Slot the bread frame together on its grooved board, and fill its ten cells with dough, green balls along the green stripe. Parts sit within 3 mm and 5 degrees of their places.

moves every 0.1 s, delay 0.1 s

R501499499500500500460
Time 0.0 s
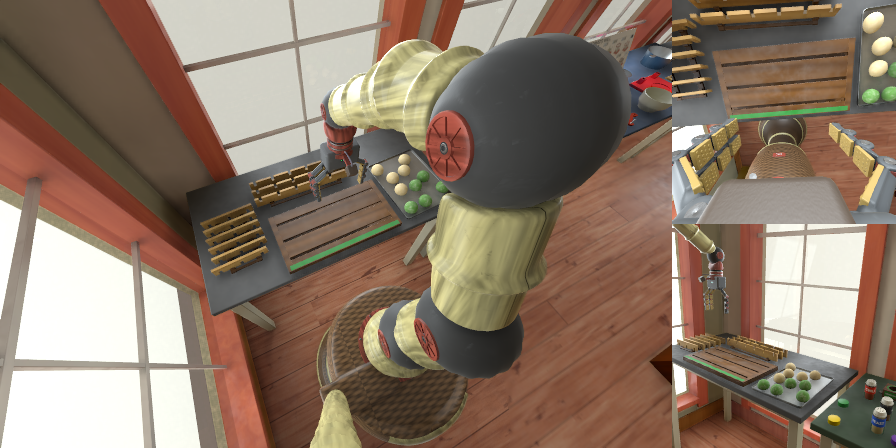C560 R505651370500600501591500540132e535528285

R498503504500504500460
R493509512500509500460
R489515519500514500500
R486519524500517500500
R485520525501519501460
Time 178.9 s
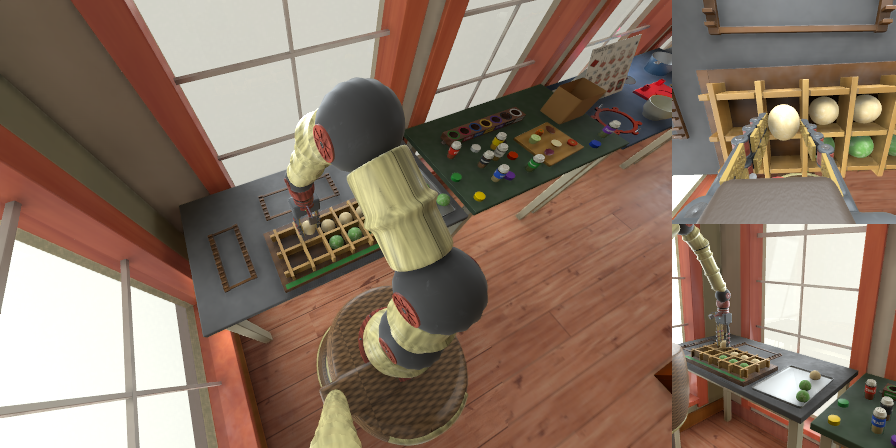C560 R477703366500600500590500544051e511550312

R501503500
R501509500
R501512500
R501511500500500500507
R501506500
R501501499
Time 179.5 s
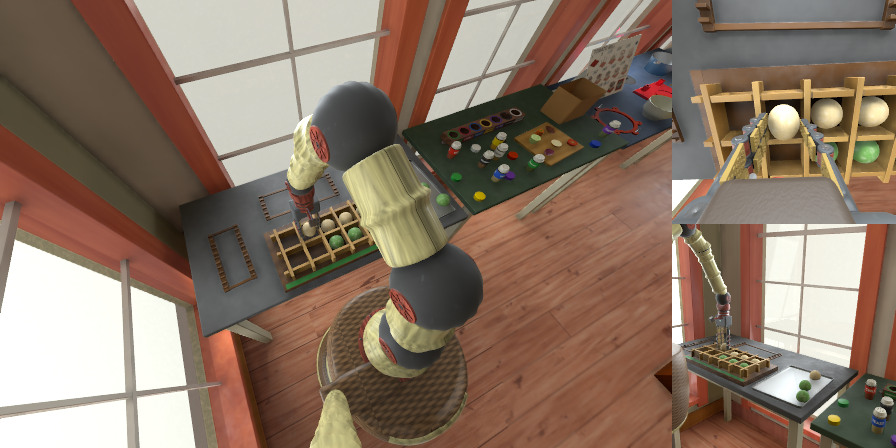C560 R477708366500600500590500544051e509553315

hold
hold
hold
hold
hold
R501498500500500500472
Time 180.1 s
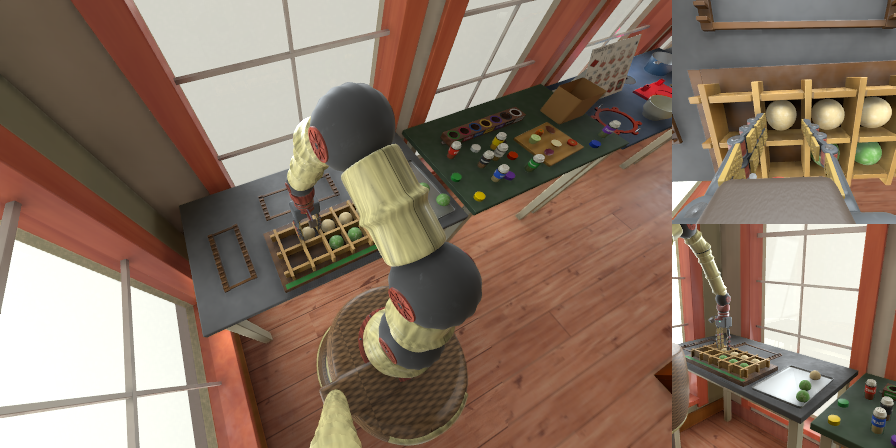C560 R477708366500600500590500544058e509553315

hold
hold
hold
hold
hold
hold
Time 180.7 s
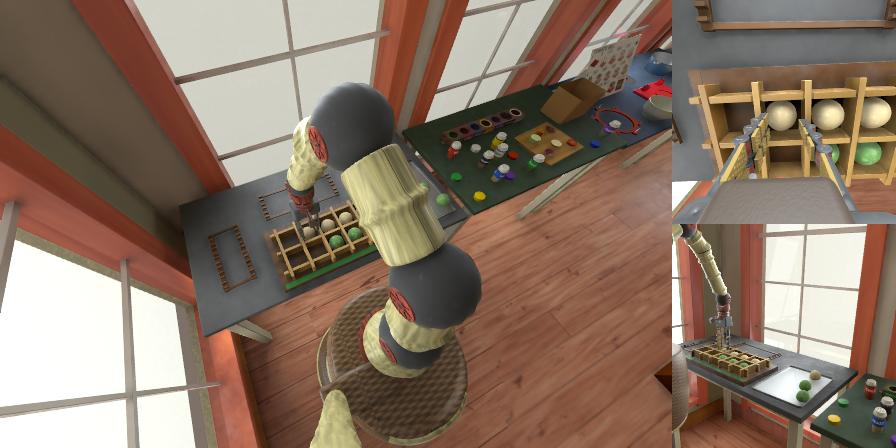C560 R477708366500600500590500544040e509553315

hold
hold
hold
R499499501
R495501504
R494502504
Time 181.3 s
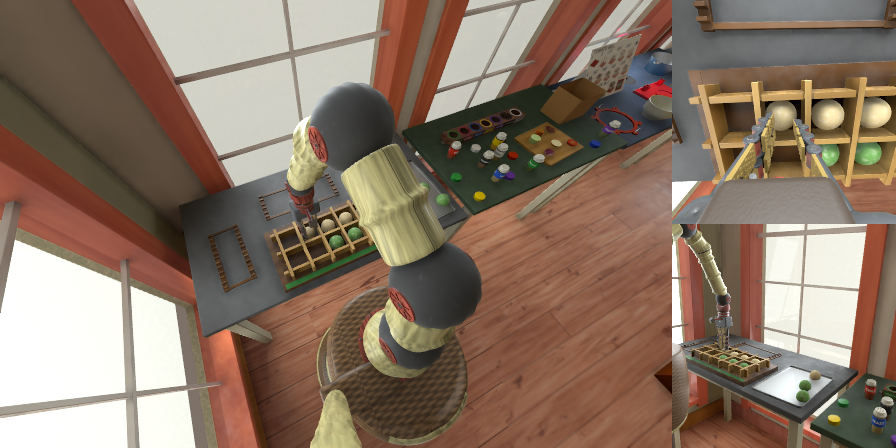C560 R476708366500600500590500544030e509554316

R497503502
R502502501501500501500
R507500500
R508495499500500501528
R506487499500500500500
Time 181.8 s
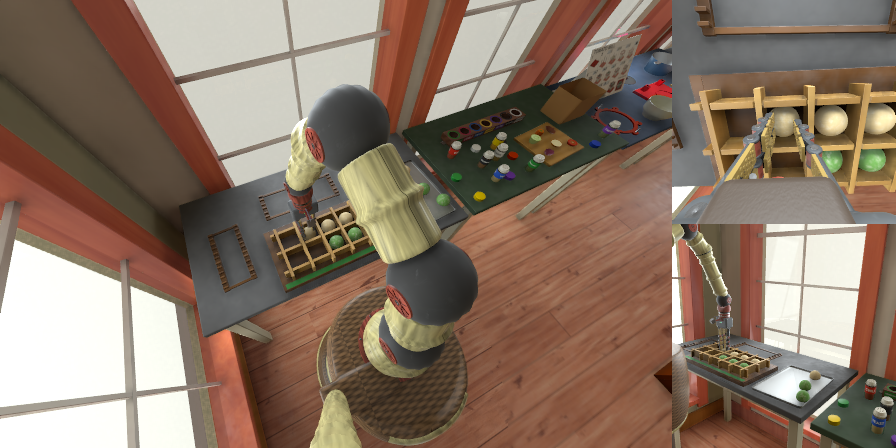C560 R476710367500600501590500544030e509554317

R502485499
R501490499
hold
hold
hold
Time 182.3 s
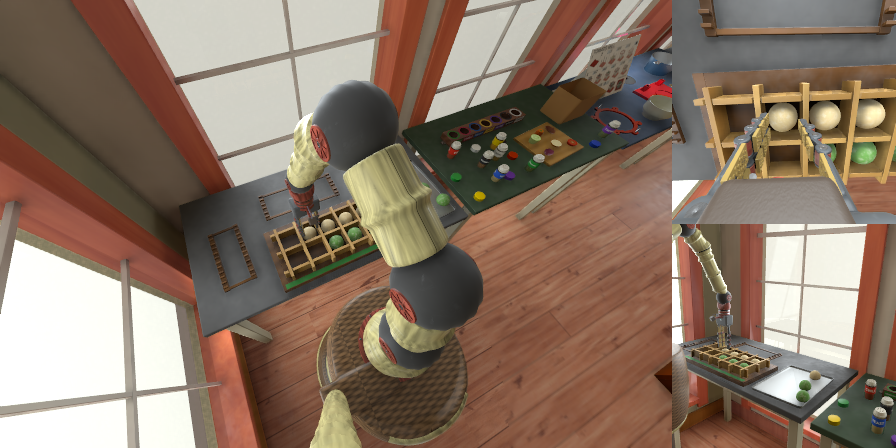C560 R477706368500600501590500544055e510552315

hold
hold
R513498505500500500510
R527498511
R542498518
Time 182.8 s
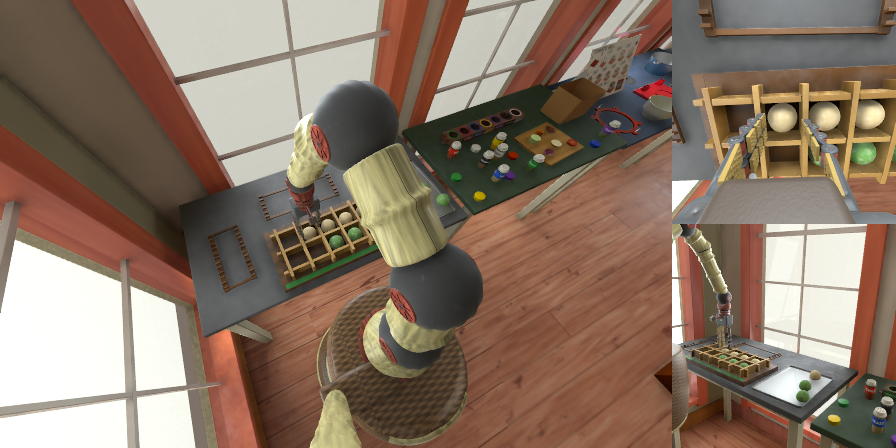C560 R480706369500600501590500544058e513552316

R550498522
R554499525
R554499525
R554499524
R554498524
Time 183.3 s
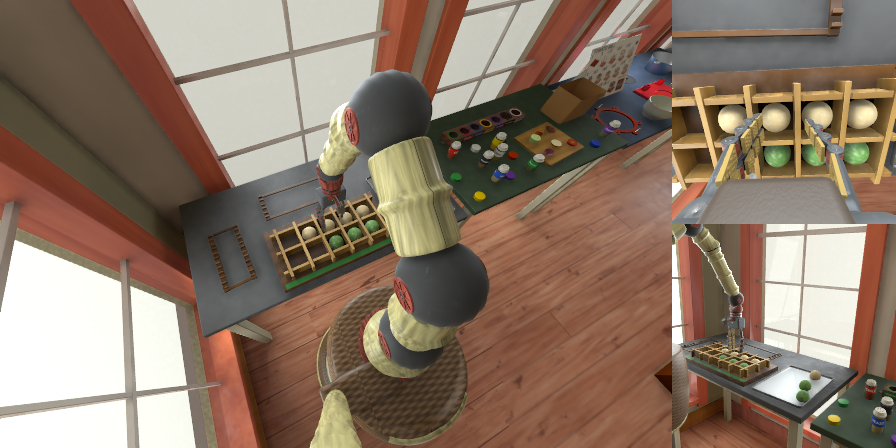C560 R503706380499600500590501544068e525552322

R554498524
R554498525
R554499525
R554499525
R554499525
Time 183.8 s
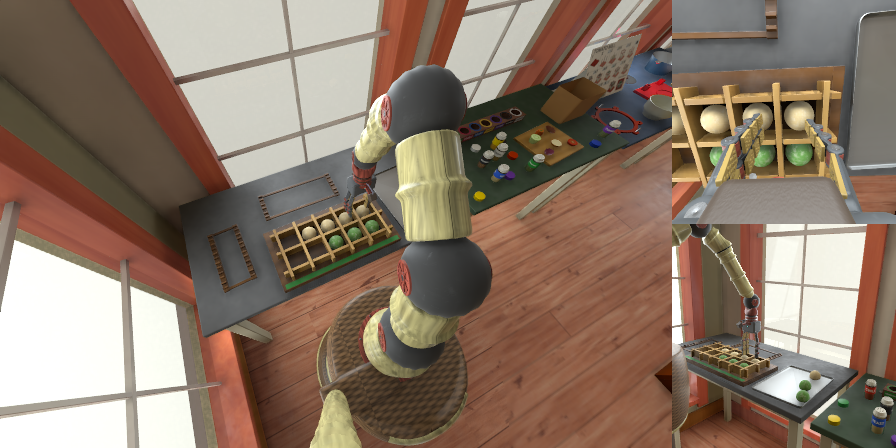C560 R530706393499600500590501544068e537555329

R554498524
R554498524
R553498525
R553499525
R553499524
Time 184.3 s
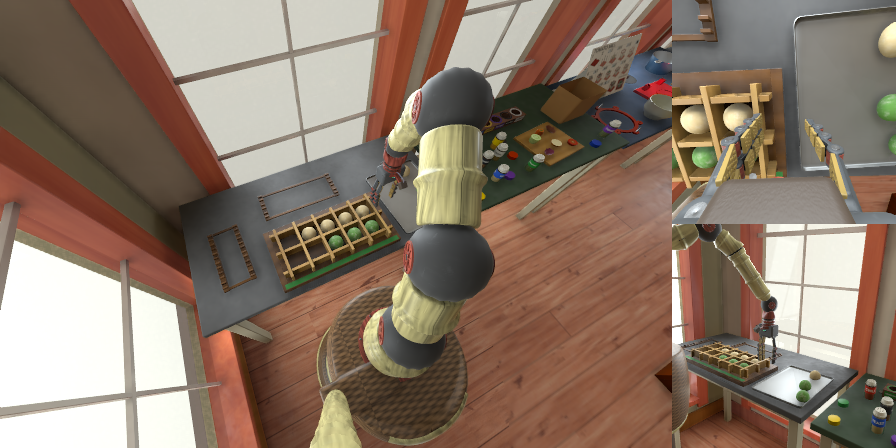C560 R556706406499600500590501544068e550560336

R553498524501500500500
R552498524
R553498524
R552498524
R551498524
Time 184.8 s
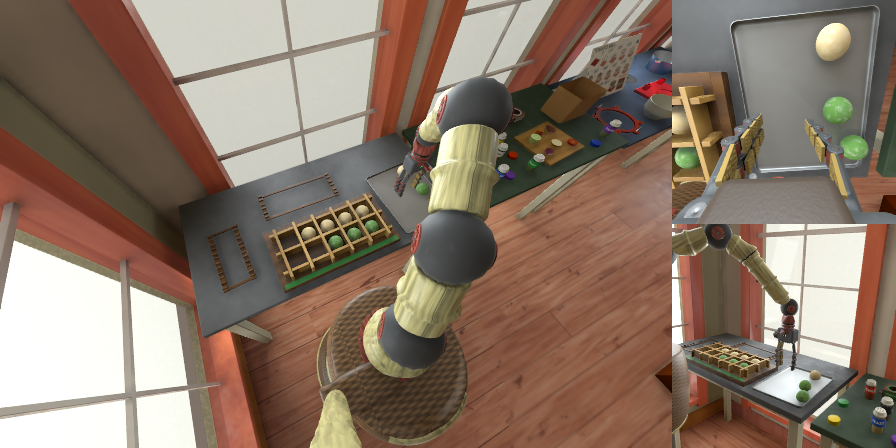C560 R583706418499600500590501544068e564568342

R548498522
R540498517
R528498512
R514498506
hold
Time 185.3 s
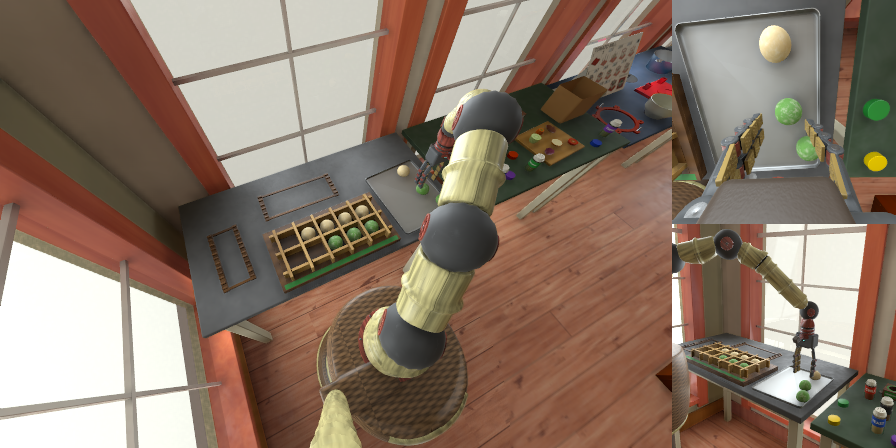C560 R602706428499600500590501544068e572576347

hold
hold
hold
hold
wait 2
R498498498
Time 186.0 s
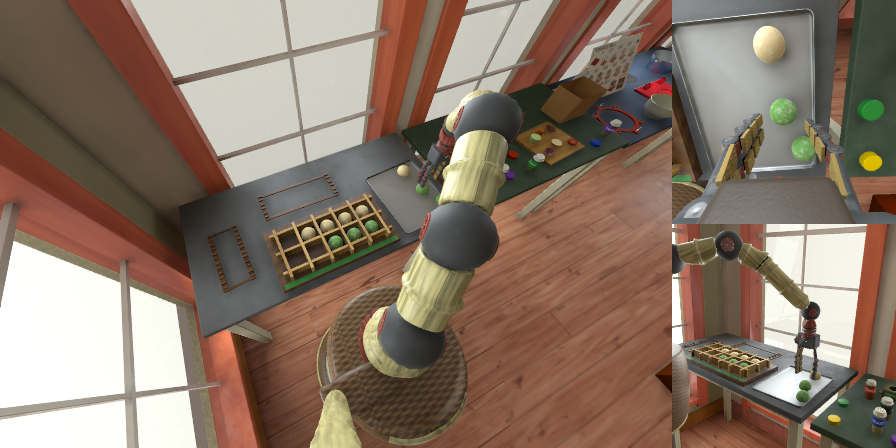C560 R603706428499600501590500544068e572576347

hold
hold
hold
R500506499
R501516499
R501526498
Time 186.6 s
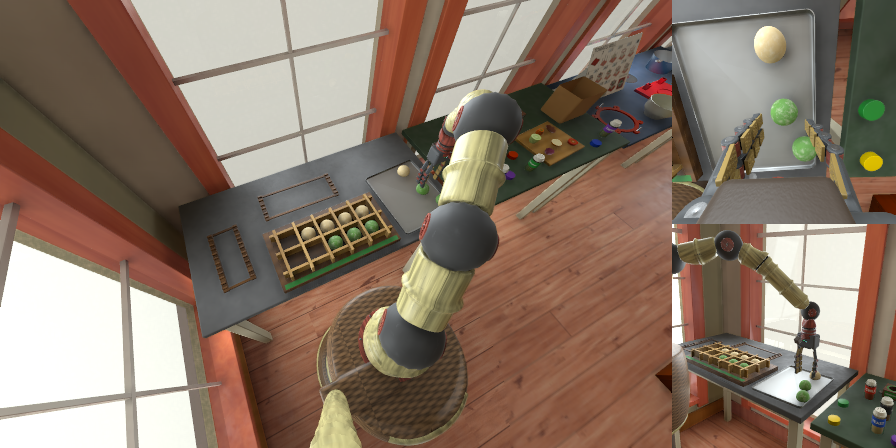C560 R602708428499600501590500544068e573578348

R501528499500500499500
R500524499
R499518498500500500483
R499510498
R499505498
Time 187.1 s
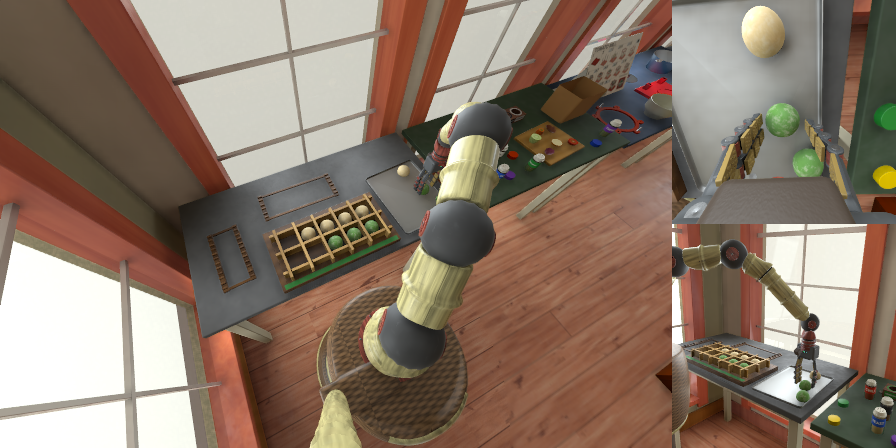C560 R603720428500600500590500544068e574585351

hold
hold
hold
hold
hold
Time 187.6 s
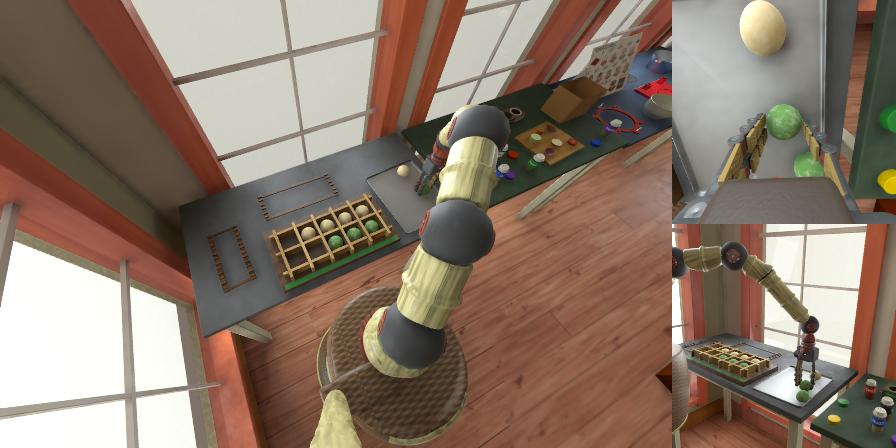C560 R603721428500600500590500544055e574585352

hold
hold
R500484498
R498468497
R491452494
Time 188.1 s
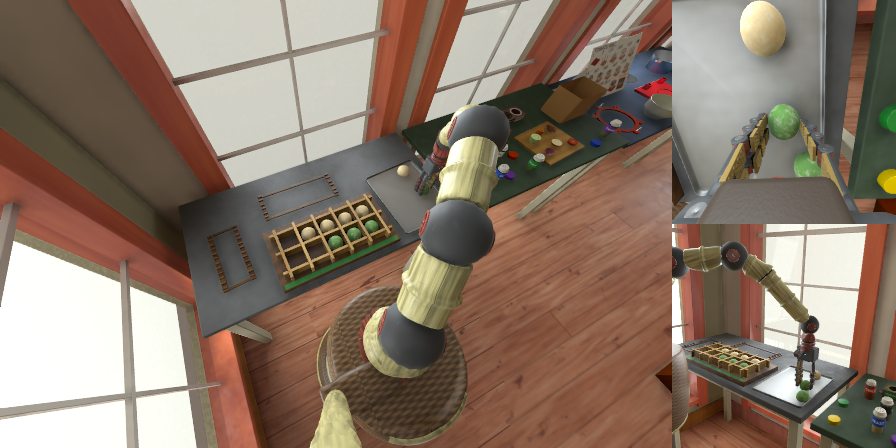C560 R603718427500600500590500544051e573582349

R481450486
R468460478
R457475471
R450490466
R450496465
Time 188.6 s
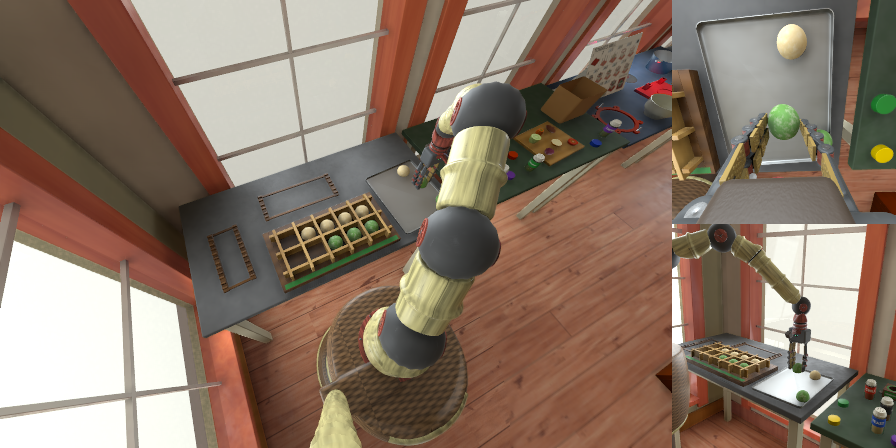C560 R589701419500600501590500544051e563564339

R450499465
R450499465
R449499465
R449499464
R449499464
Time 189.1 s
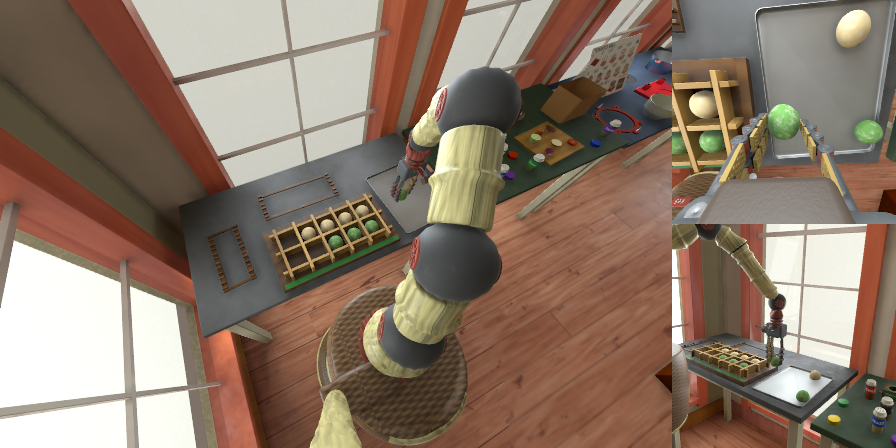C560 R565701402500600501590499544051e551555329

R450499465
R450500465
R450500465
R450500465
R450499466500500500500
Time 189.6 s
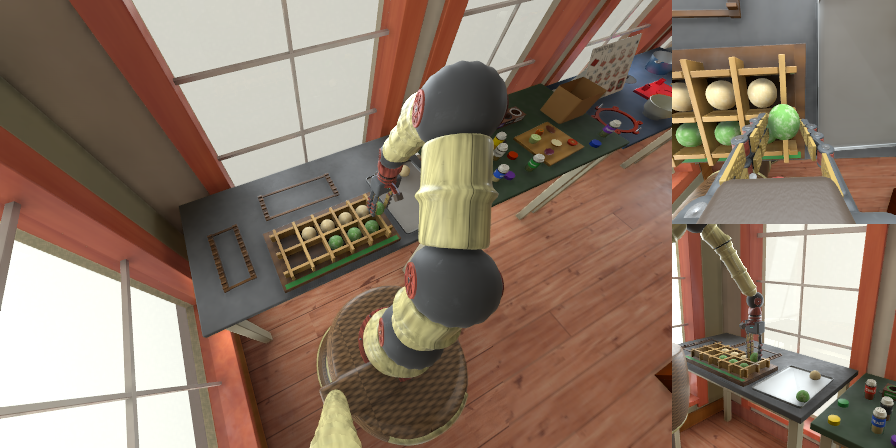C560 R540702384500600501590500544051e540549319

R449499465
R449499465
R450499465
R451500466
R450500466
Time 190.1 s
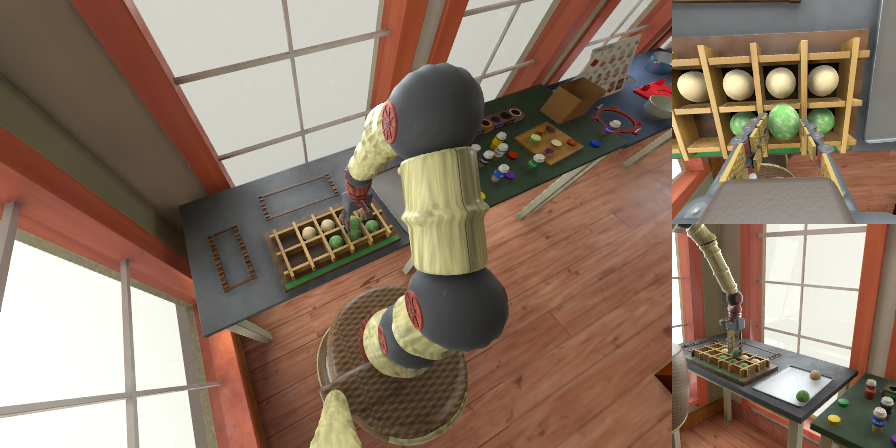C560 R515702368501600501590498544051e528545310

R450500466
R451499466
R454500468
R462499474
R473499481
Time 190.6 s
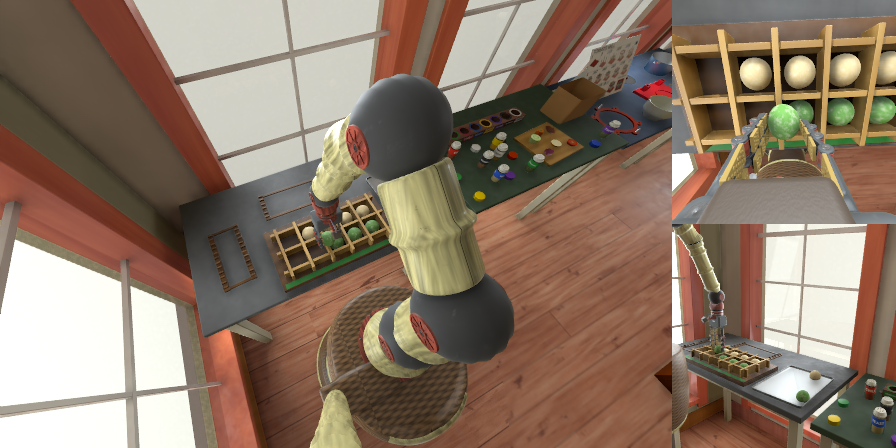C560 R492703351501600501590498544051e518545303

R486498491
R495498497
hold
hold
hold
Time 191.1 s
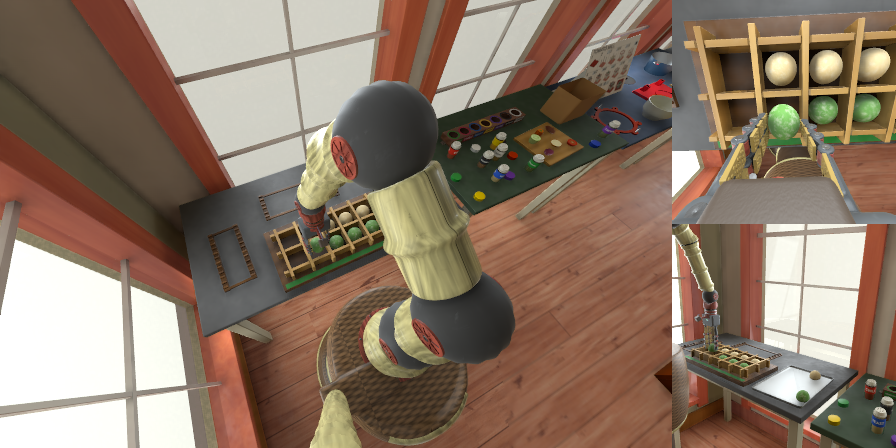C560 R486703347500600501590500544051e517545302

hold
R502499500
hold
hold
hold
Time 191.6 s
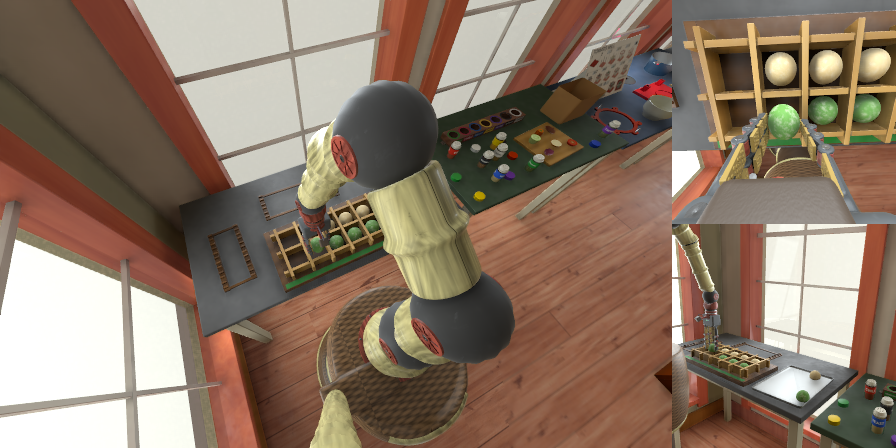C560 R486703348500600501590500544051e517545302

R501503500
R501509500
R501512500
R501511500500500500507
R501506499
R501501499
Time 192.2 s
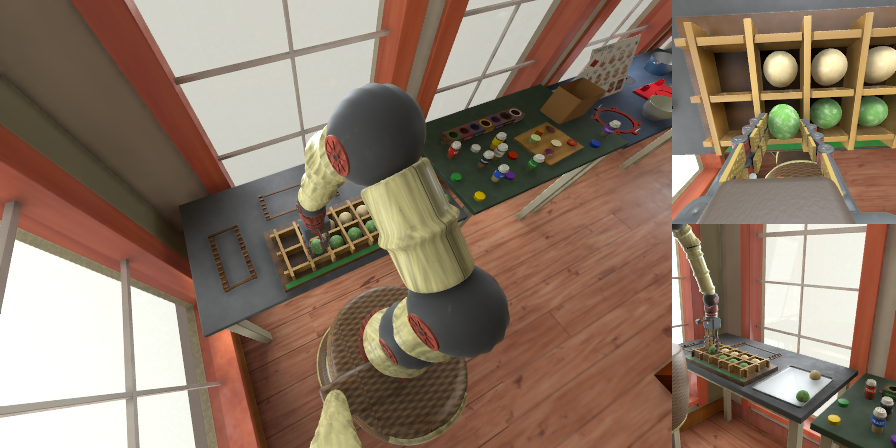C560 R486708348500600500590500544051e515548305

hold
hold
hold
hold
hold
R501498500500500501472
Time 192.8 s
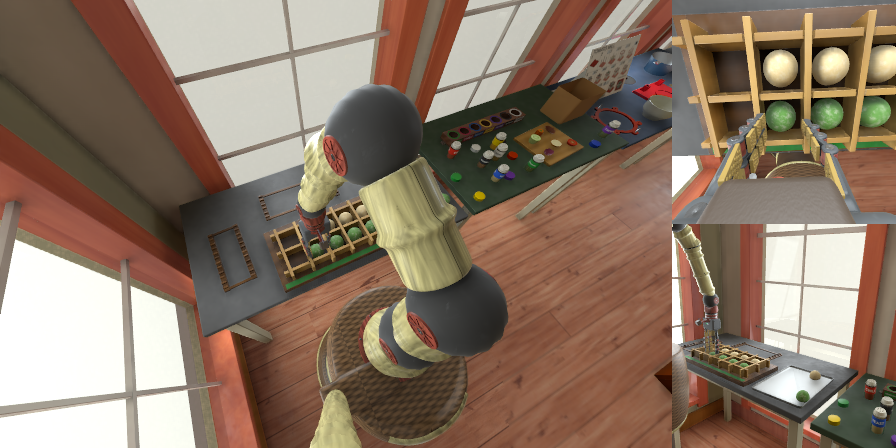C560 R486708348500600500590500544058e514548305

hold
hold
hold
R501499499
hold
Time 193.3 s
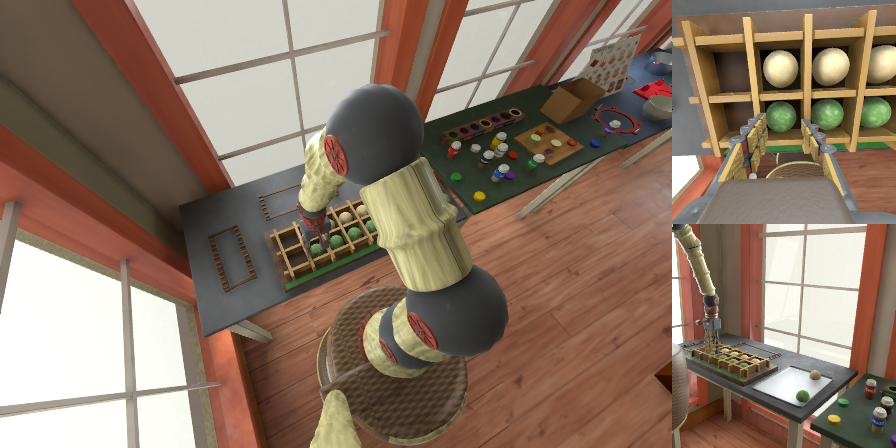C560 R486708348499600500590500544049e515548305

hold
hold
hold
R498500501
R495501502
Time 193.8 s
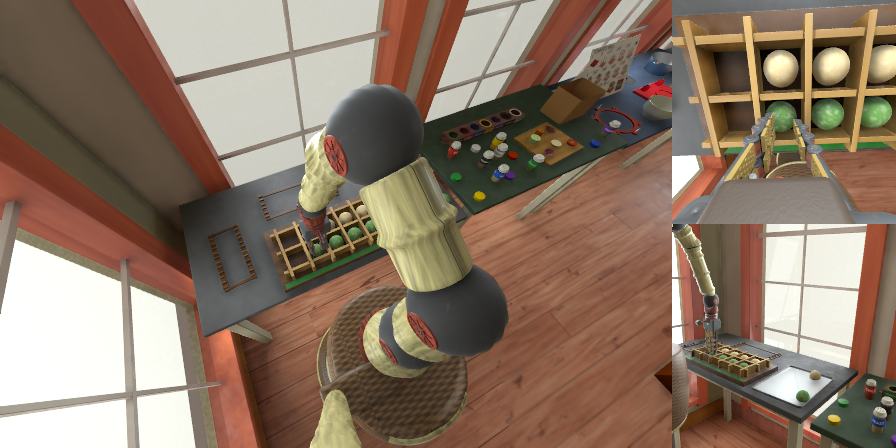C560 R486708348499600500590500544030e514548306

R495503502
R499503501
R504502502
R506498504501500500528
R505491503
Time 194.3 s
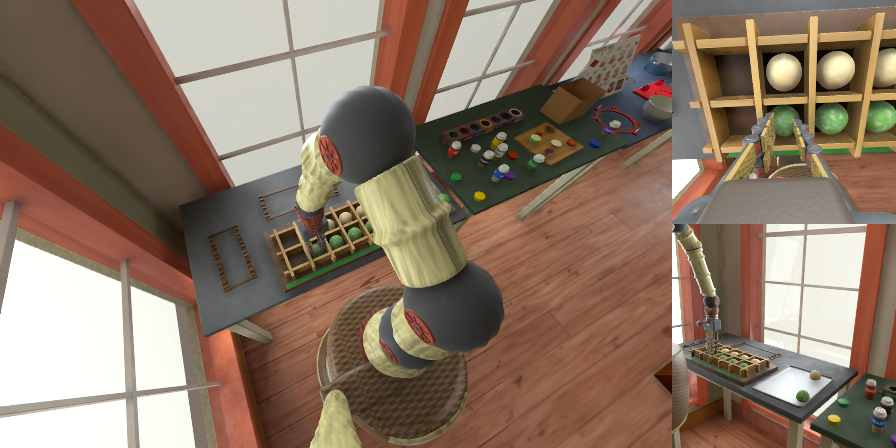C560 R485710349499600500590500544030e514549307

R503485501
R501486500
hold
hold
hold
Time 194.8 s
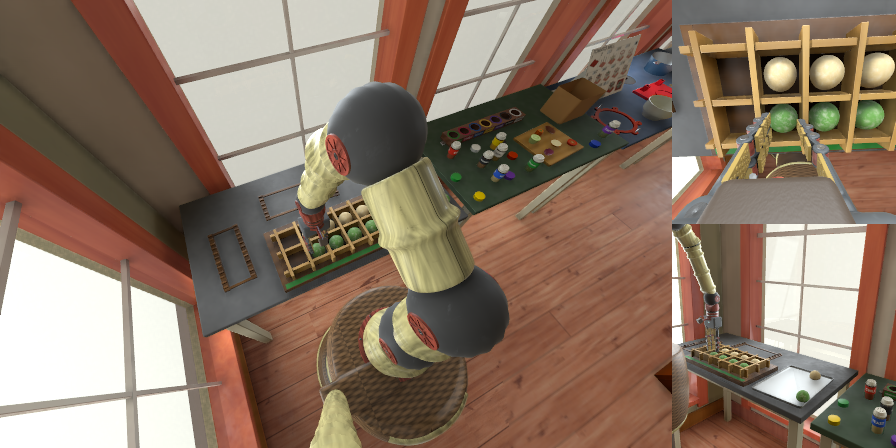C560 R485706350500600501590500544050e515547305

hold
hold
hold
hold
R511499510500500500510
R522499521
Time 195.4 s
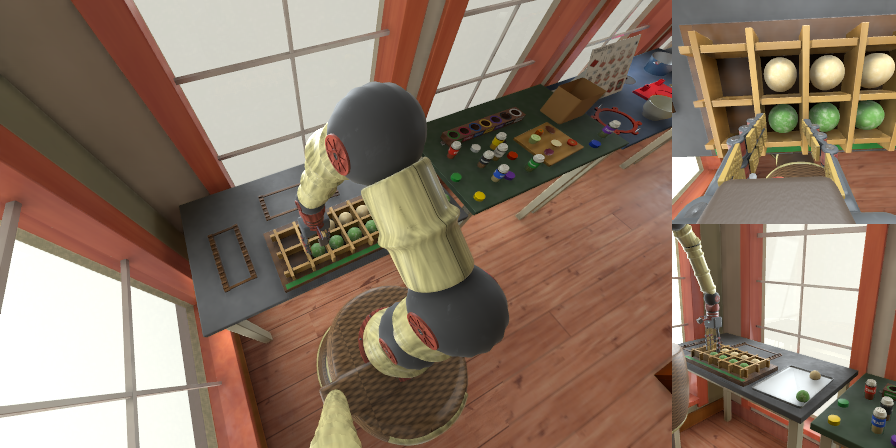C560 R486706350500600501590500544058e516547306

R533498533
R539498539
R542498543500500500500
R543499543
R542499543
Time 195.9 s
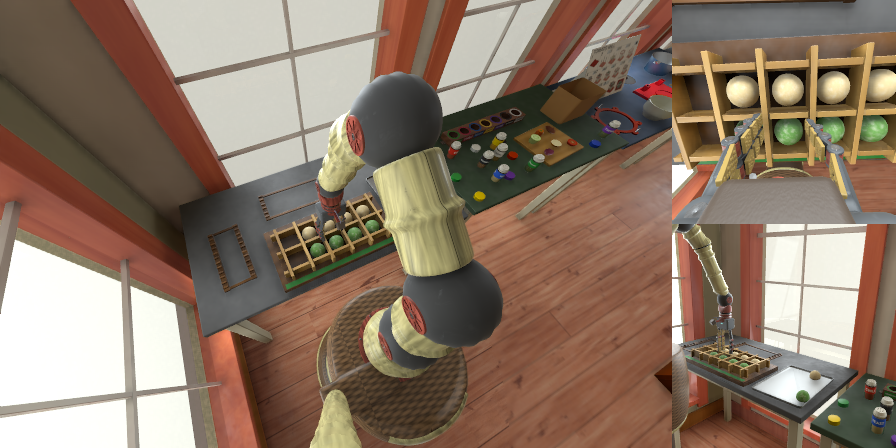C560 R502706368499600500590501544068e524549316

R542499543
R542498544
R543498543
R543498543
R543499543
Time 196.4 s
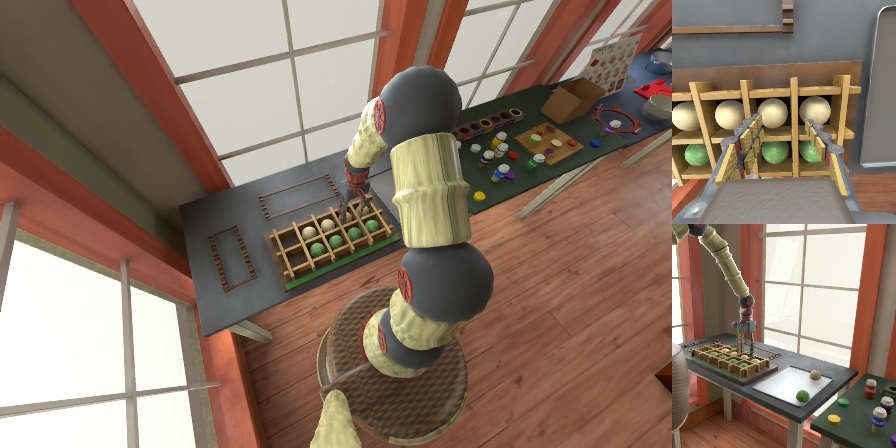C560 R523706389499600500590501544068e534554327

R542498544
R541499543
R541498543
R541499543
R542498543
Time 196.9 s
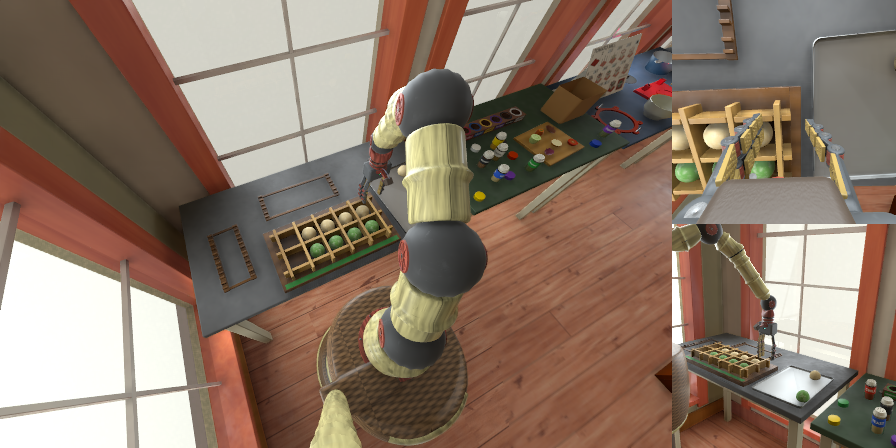C560 R543706411499600500590501544068e544563339

R541499543
R541498543
R541498542
R541498542501500500500
R540498542
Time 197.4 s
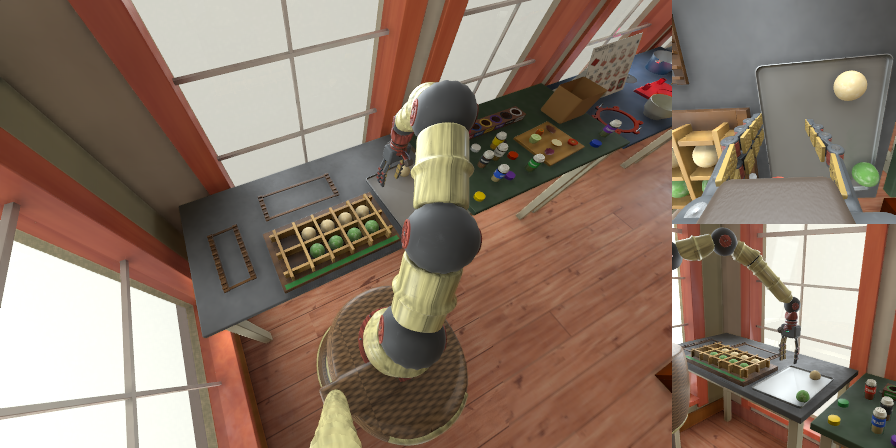C560 R564706433499600500590501544068e554575351

R540498542
R538498540
R531498532
R522498522
R511498511
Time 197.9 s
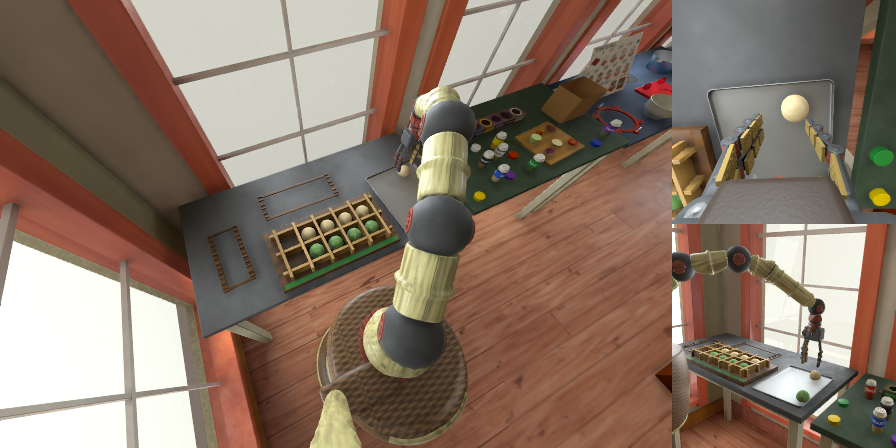C560 R582706452499600499590501544068e562591360

hold
hold
hold
hold
hold
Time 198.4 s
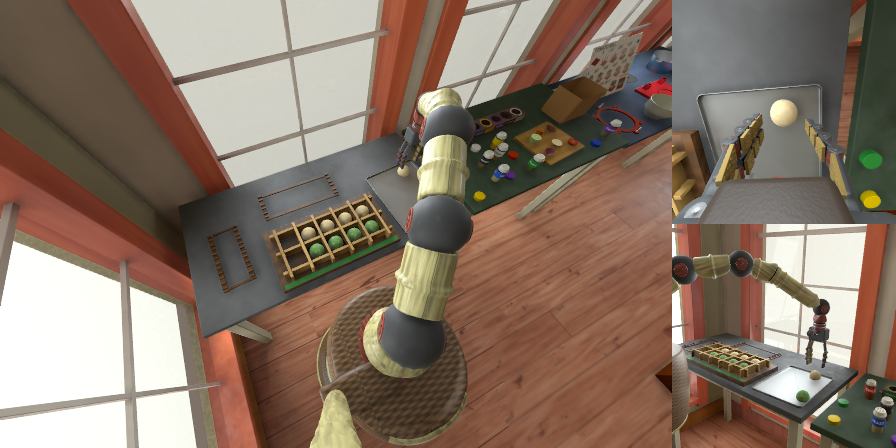C560 R584706454499600500590500544068e563592361

hold
R499497498
R498497498
hold
hold
hold
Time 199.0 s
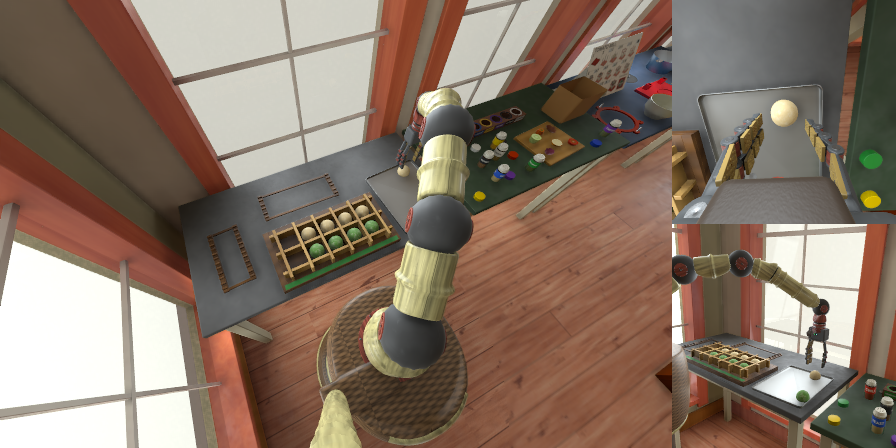C560 R583706454499600500590500544068e563591361

hold
R501507497
R501516497
R501526496
R501527498
R500525498
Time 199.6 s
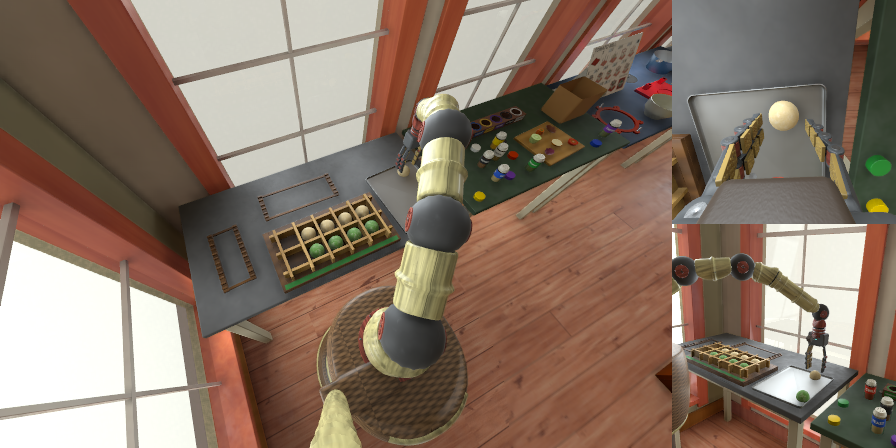C560 R584715454499600500590501544068e564597362

R500517499501500499482
R499509498
R499504498
hold
hold
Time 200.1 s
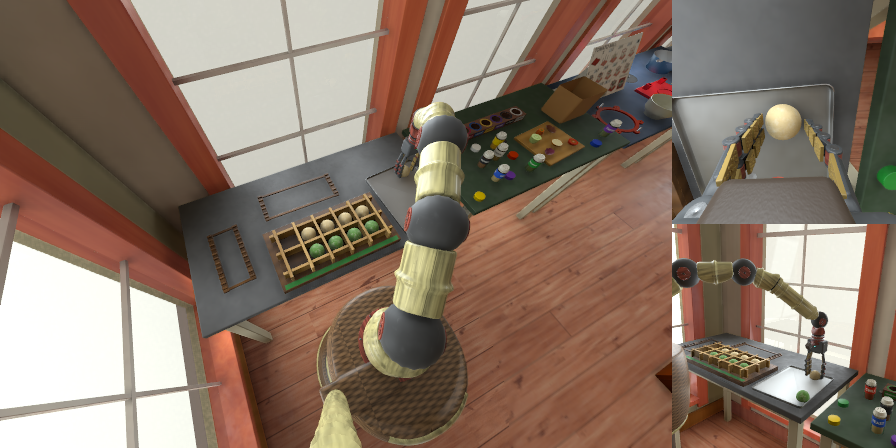C560 R584721454500600501590500544059e564600364

hold
hold
hold
hold
hold
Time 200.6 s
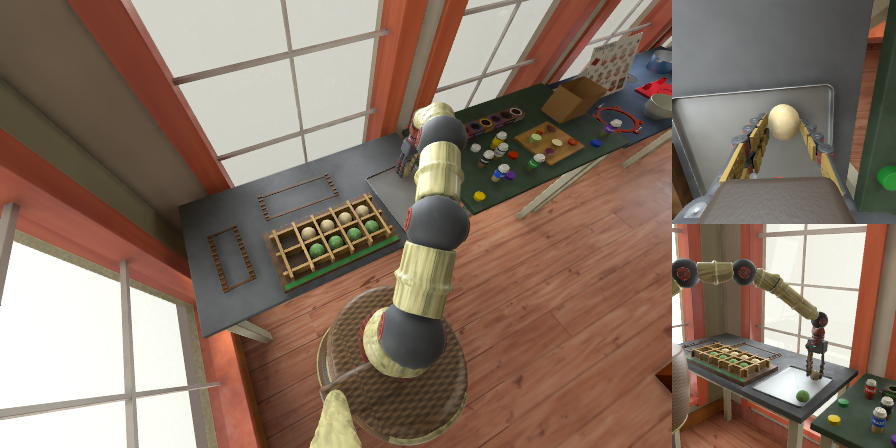C560 R584721454500600501590500544051e564600364

R499485498
R498470497
R493453494
R484450486
R471459477
R461473470
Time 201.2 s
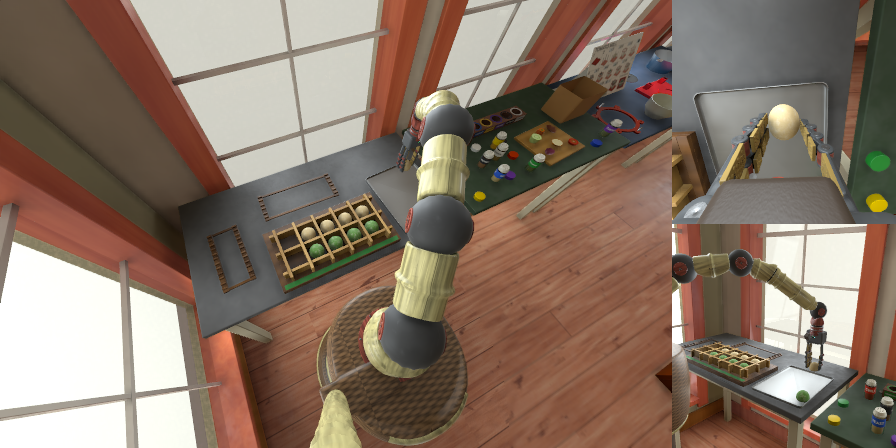C560 R580705450500600501590499544051e559584357

R455488465
R454495464
R454499463
R454499463499500501500
R453498463
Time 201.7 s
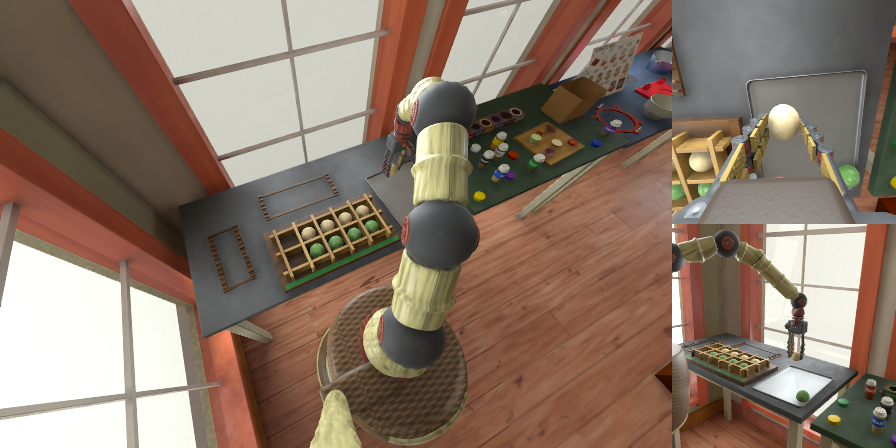C560 R559701434500600501590499544051e549569346

R453498463
R453499463
R454499463
R454499464
R454498464
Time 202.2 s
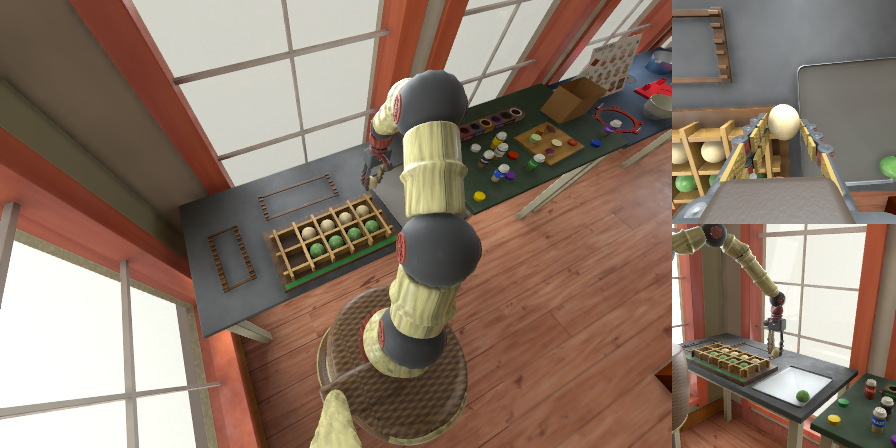C560 R536701416500600501590499544051e538560337

R454499464
R454499463
R454499464
R454499464
R454499464
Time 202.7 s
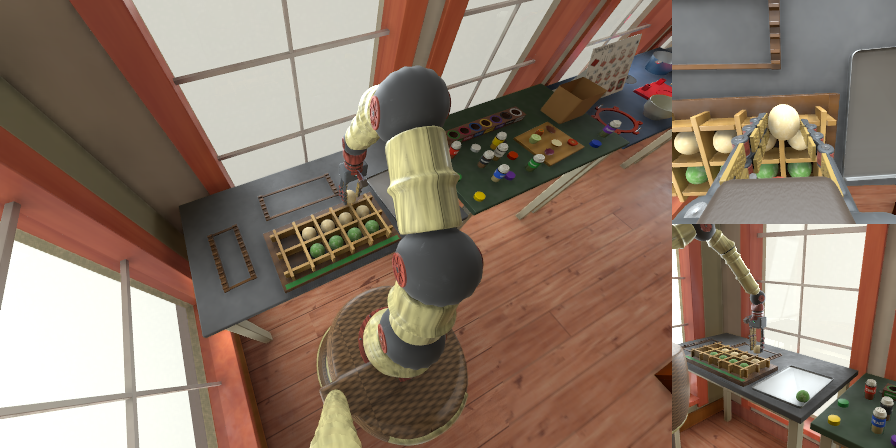C560 R513702398500600501590499544051e527555327

R454499464
R454499464
R454499464
R454499464
R455499465
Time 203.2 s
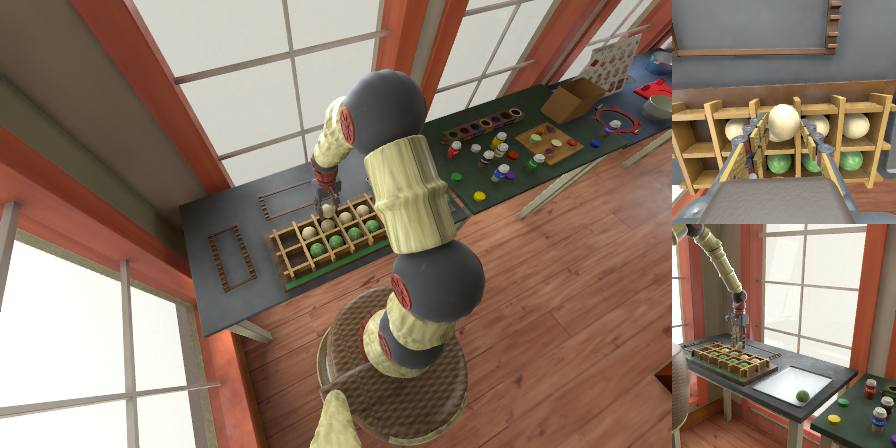C560 R490702381500600501590499544051e516552318

R455500464
R455499465
R456499466
R458499468
R466499474
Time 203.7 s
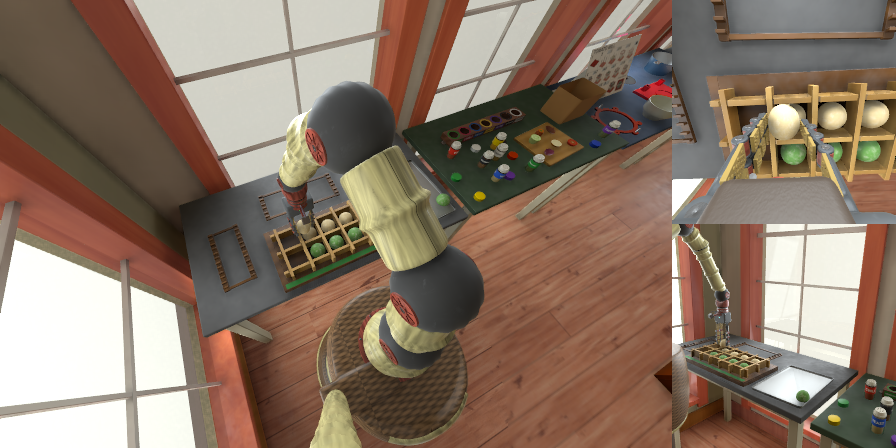C560 R468703363500600501590500544051e506551310

R475499481500500500500
R488498490
hold
hold
R501498501499500501500
